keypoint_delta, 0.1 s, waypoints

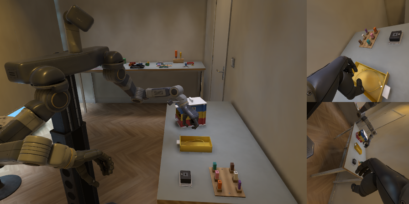R -194 479 551, 44 90 -6, 38 -13 92, 33, tips 15 23 124, 21 71 126, 4 71 125, -12 71 121, -28 74 109. L 197 601 1091, -1 100 -2, -75 0 66, 12, tips 17 -28 106, 18 -66 108, 6 -43 74, -10 -40 66, -22 -39 59. Base. Camera 1570, -1 36 93, 100 4 0

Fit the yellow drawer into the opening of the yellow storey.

R500500499502500506498501498t500501500i500500500m500500500r499500500l500500500 L485490504512501510508499494t500501501i500500501m500499499r500499499l500500500 B500499500
